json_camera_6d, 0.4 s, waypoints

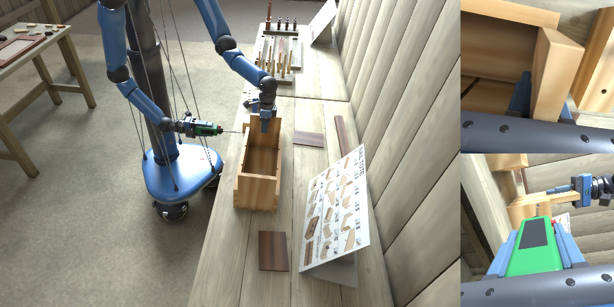R -94 -116 1427, 99 11 -11, 0 -72 -69, 46. L 158 -117 1366, 1 72 69, 17 -69 71, 20. Base. Camera 993, -1 -72 -69
{"right": {"position": [-0.094, -0.116, 1.427], "rotation": [0.154, -0.684, 0.713, 0.000, -0.722, -0.692], "gripper": 0.046}, "left": {"position": [0.158, -0.117, 1.366], "rotation": [-0.986, -0.111, 0.123, 0.166, -0.686, 0.709], "gripper": 0.020}, "base": [0.000, 0.000, 0.000]}

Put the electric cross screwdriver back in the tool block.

{"right": {"position": [-0.094, -0.116, 1.427], "rotation": [0.153, -0.689, 0.708, -0.004, -0.717, -0.697], "gripper": 0.037}, "left": {"position": [0.157, -0.117, 1.366], "rotation": [-0.986, -0.108, 0.128, 0.168, -0.687, 0.707], "gripper": 0.040}, "base": [0.000, 0.000, 0.000]}
